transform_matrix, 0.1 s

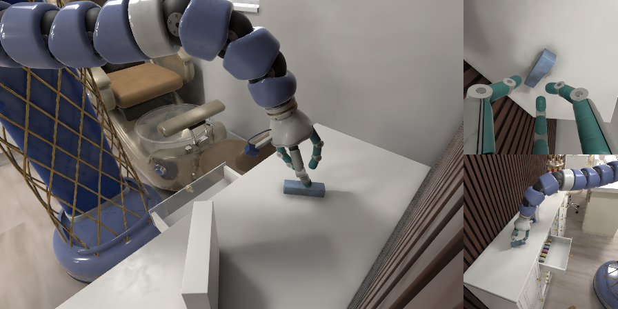R 887 328 851, 33 24 -91, -60 80 0, 36, tips 0 -43 146, 15 9 146, -15 9 147. Camera 1078 -65 1217, -58 53 -62, 69 72 -4
matrix: -0.732 -0.596 0.330 0.887 -0.546 0.803 0.241 0.328 -0.409 -0.004 -0.913 0.851; gripper: 0.036; thumb: 0.000 -0.043 0.146; index: 0.015 0.009 0.146; middle: -0.015 0.009 0.147

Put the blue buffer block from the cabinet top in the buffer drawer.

matrix: -0.737 -0.589 0.332 0.887 -0.539 0.808 0.238 0.328 -0.408 -0.003 -0.913 0.835; middle: -0.015 0.008 0.147
